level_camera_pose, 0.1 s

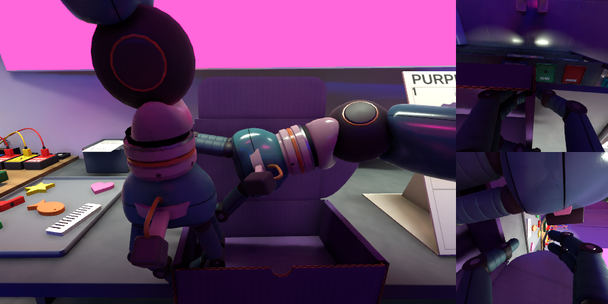R -68 137 280, -93 35 10, -35 -94 3, 46, tips 0 -29 144, 12 33 146, -12 34 147. L -53 217 211, 3 99 13, -100 3 0, 5, tips 0 11 143, 12 -12 145, -12 -11 145. Base. Head 0 17. Camera 246, 0 30 96, 100 0 0
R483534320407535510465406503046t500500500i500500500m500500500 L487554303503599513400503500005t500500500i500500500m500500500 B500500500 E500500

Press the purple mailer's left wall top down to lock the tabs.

R483538320409539510461408504053t500493502 L487554303503599513400503500000t500495499i500505498m500506498
